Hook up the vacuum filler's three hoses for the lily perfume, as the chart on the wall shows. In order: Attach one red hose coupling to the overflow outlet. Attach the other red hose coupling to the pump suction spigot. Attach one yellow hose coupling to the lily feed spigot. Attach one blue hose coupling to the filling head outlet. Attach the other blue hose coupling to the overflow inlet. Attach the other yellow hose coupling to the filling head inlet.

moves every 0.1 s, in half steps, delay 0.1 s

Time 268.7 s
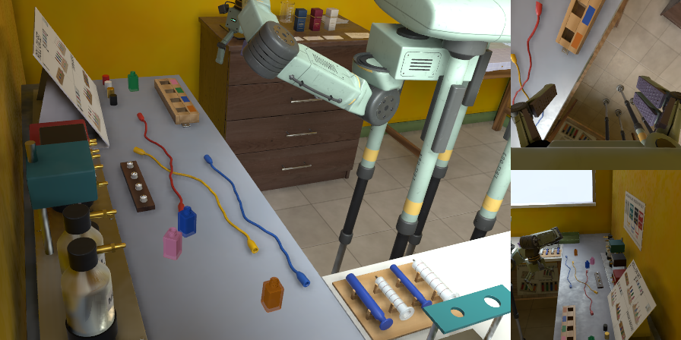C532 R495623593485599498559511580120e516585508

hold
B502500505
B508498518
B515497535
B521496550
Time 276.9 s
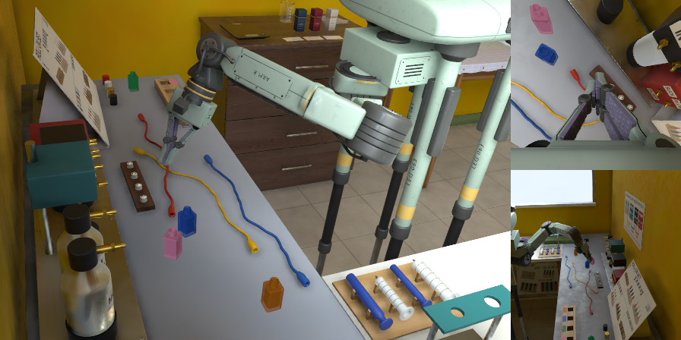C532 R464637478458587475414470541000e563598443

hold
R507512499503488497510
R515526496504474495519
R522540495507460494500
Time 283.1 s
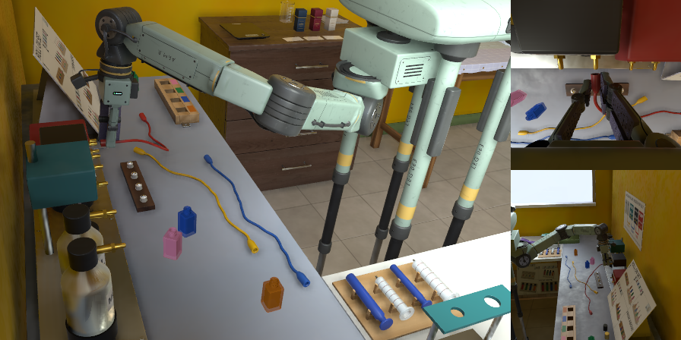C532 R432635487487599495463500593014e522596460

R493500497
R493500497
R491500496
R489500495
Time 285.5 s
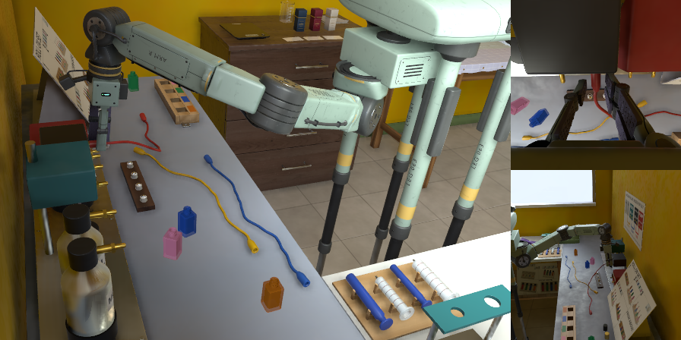C532 R427635485488599495465500594030e518596463

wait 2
R507478505499502502500
R512456512500504504500
R513452525497510516500
R509470539493518530500
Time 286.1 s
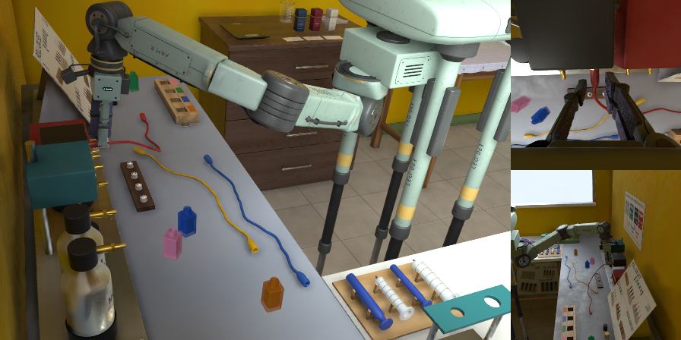C532 R429628488482598495468499595030e521593462

R502488555489528543500e551510459
R499496565487532553503e553522456
R499500572483534558500
R501500577479534558500
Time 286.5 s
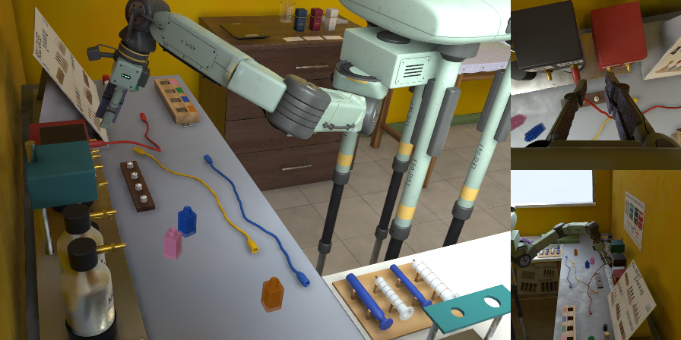C532 R429626501447584493490502599033e532596454

R502504584474536554500
R505510596470540548500
R509516613468546538500
R511524623464548526500
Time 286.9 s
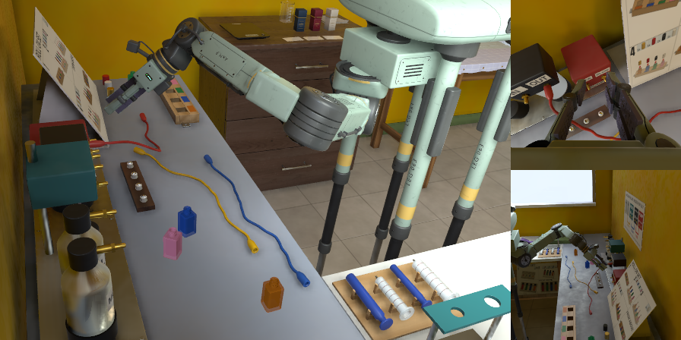C532 R429627518421562495511521597033e534598452

R514534631464550512500
R516540627465550500500
R517544624469550486500e434504545
R518552622472550474500e424518552
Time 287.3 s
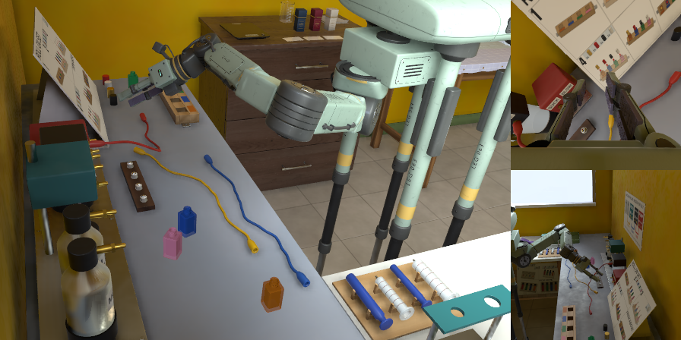C532 R433636549420559512546547575033e522596460

R515558609480546461500
R516558597487544450500
R514548576492536453500
R513538560496528459500
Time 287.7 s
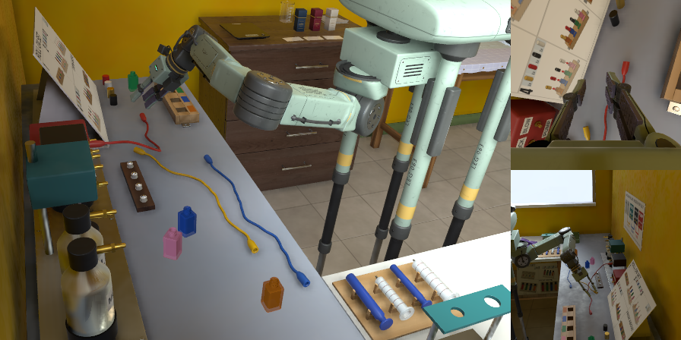C532 R436646568444580524576537553033e507598473

R508530545499522467500
R506522531501516478500
R502514514500508489500
R500508504
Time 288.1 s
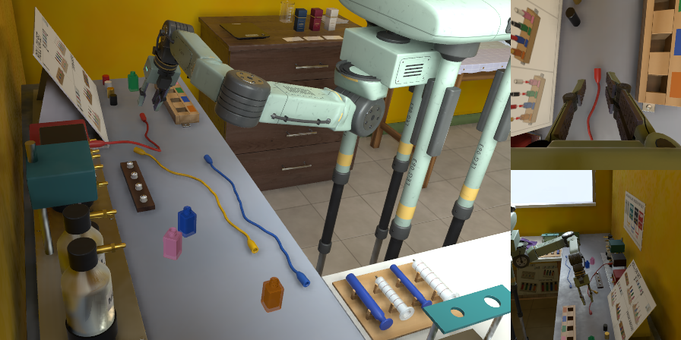C532 R437652577466589530589520541033e501603479

hold
hold
R500500500
hold
hold
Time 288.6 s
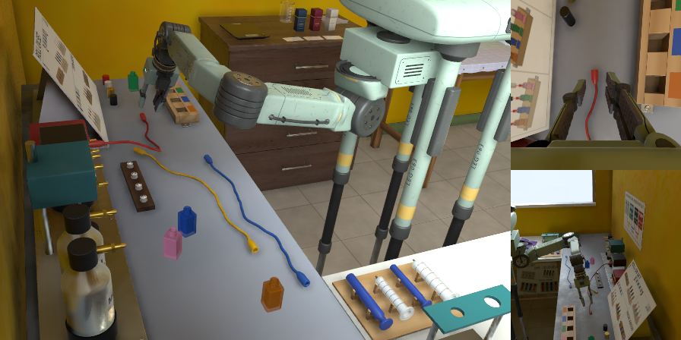C532 R437653577467589530589519541033e501603479

R495510502495498491500
R489520506489496480496
R483530510484494473500
R480534511481492470494
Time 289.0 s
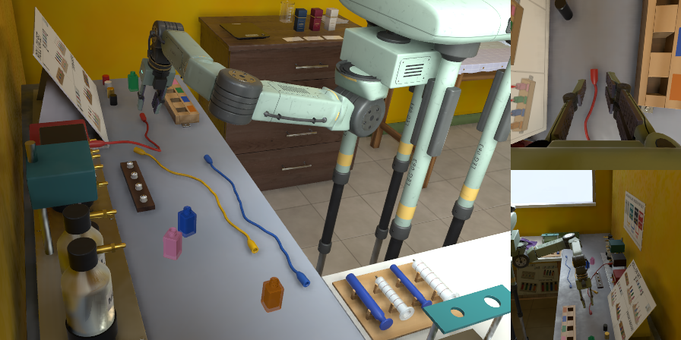C532 R435657578477595523590511542029e496603486

R483534510483494470500
R488532508486494476500
R492530503490496487500
R497524503495498496473
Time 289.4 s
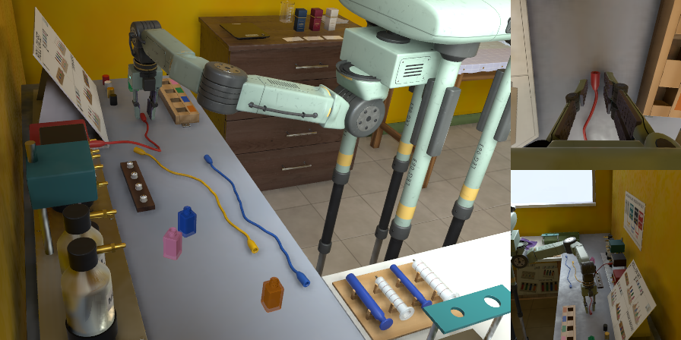C532 R432664579494599513589500545027e490605499

R498516499
hold
hold
hold
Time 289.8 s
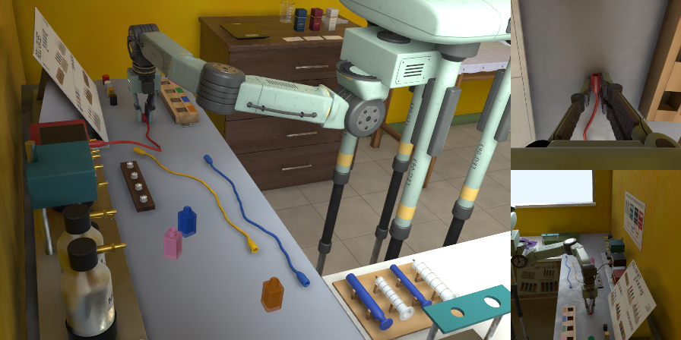C532 R432665579494599512589500545015e490606499

hold
hold
hold
R499480497501498503500
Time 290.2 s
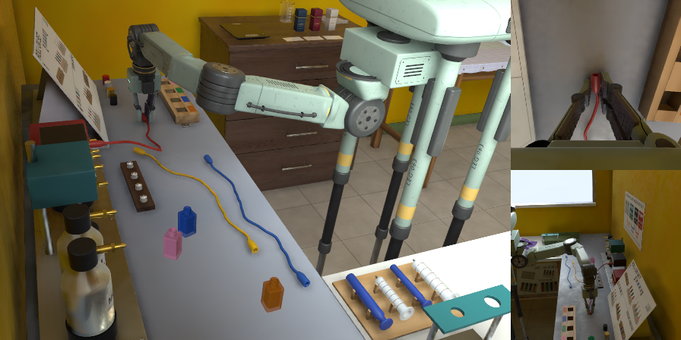C532 R432665579494599512589500545014e490606499

R499458493501496507500
R498448484504488521500
R500458471507478534500
R500466461515468546500
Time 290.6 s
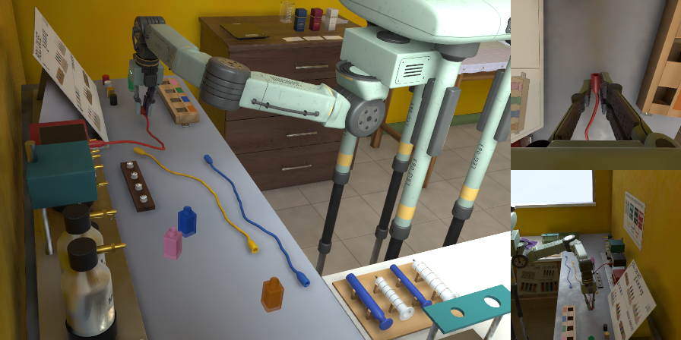C532 R432656575474596514582514556014e495599492

R500470456520464553500
R500472450525464553500e558500410
R502470446527464552500e552532412
R503472429531458542500e557542411
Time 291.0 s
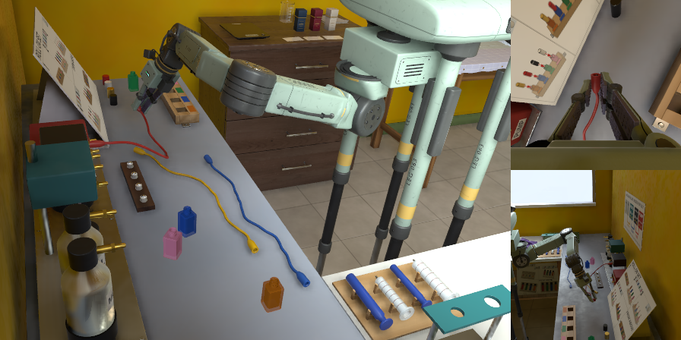C532 R432649564436575517555528579014e507598473

R507474411536452531500
R507480391537446514500
R506488382538442499500
R503496379533442484500
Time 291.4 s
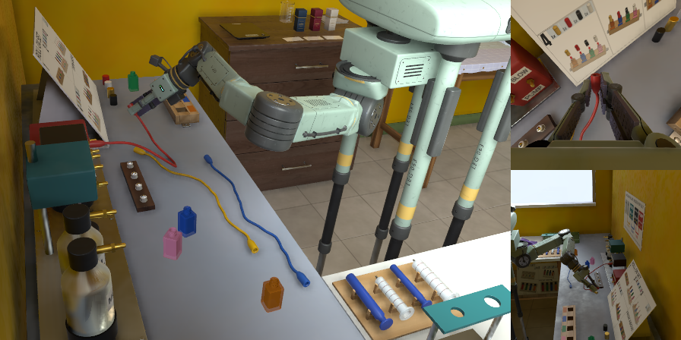C532 R434645544425566510521510597014e521606457

R502502383528444471500
R496510395521450457500
R490516408517456446500
R487516426511464441500
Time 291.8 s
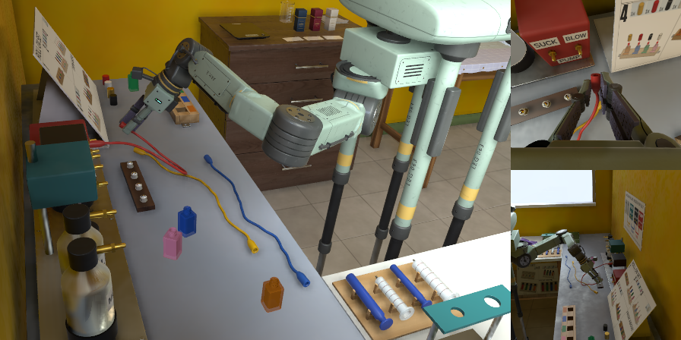C532 R433648519449586498481492598014e525607454

R488516444506472442500
R489514456504478447500
R489512465502482457500e458482540
R484508471500488471500e468484534
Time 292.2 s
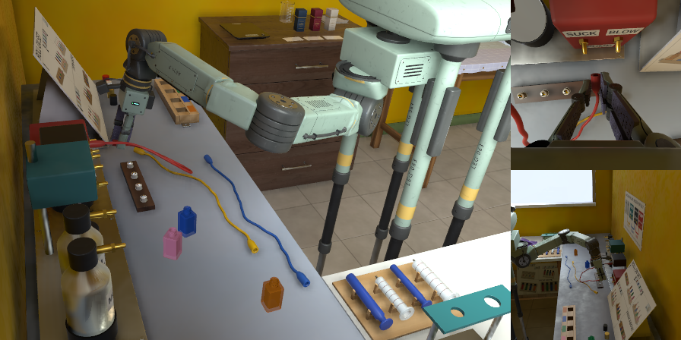C532 R431650511480598496466497594014e516604462

R478504479500494485500e475490526
R482502487
R486502492498498499500
R493500497
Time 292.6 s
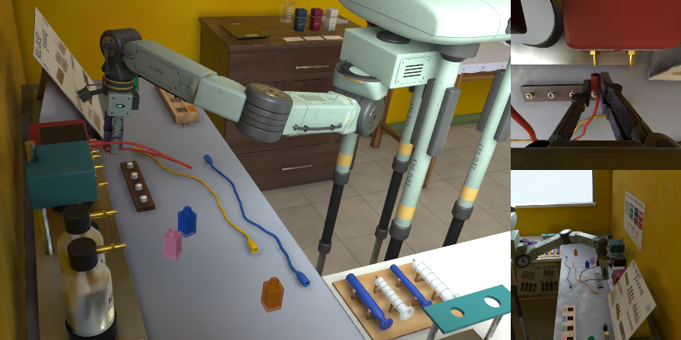C532 R427651508488599495463500593014e512603466

R496500500
R498500499
R498500499
hold
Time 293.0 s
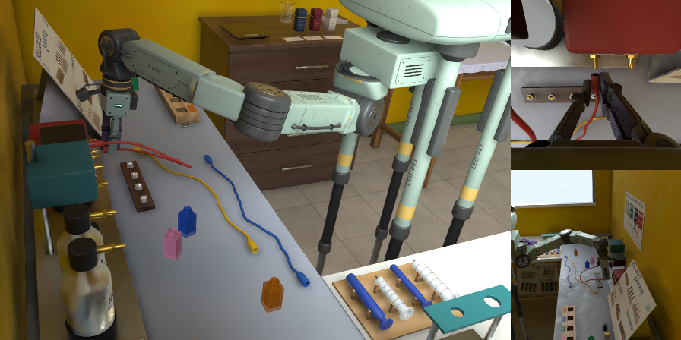C532 R426651507487599494462500593014e512602466

hold
hold
R495500498506502487500
R492500494511502476500
R491500496508502482500
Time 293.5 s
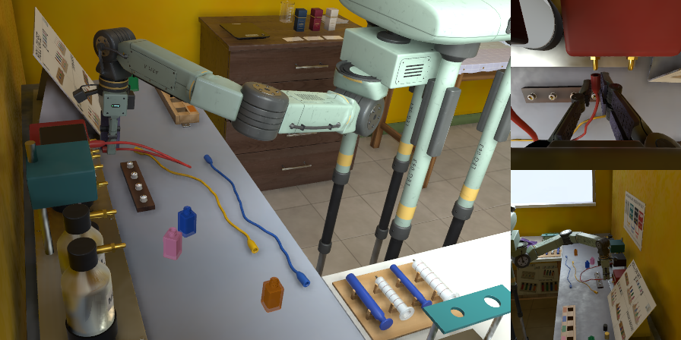C532 R426651507496600499463500593014e509604469

R493500497
R491498496
R489500495
R487500494
